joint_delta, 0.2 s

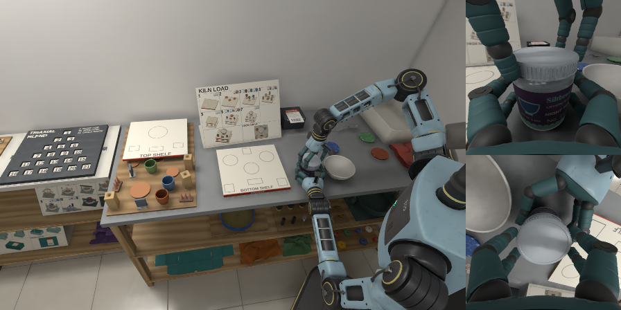R joints -47 134 39 113 -69 64 164, 440 -228 104, 0 0 -100, 42 91 0, 76, tips 19 -46 132, 19 46 131, -19 47 131, -19 -45 131. L joints 13 1 -56 90 -160 11 -98, 436 -223 51, 52 -85 -8, -85 -52 0, 82, tips 19 48 131, 19 -50 131, -19 -50 131, -19 48 131. Torso joints 689. Base. Camera 302 613 918, 38 -58 -72, -83 -56 2

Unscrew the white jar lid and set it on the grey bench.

R500500500500500500500480t500527496i500463493m500462494r500536494 L500501500500500500500480t500471496i500542493m500542493r500459493 B500500500
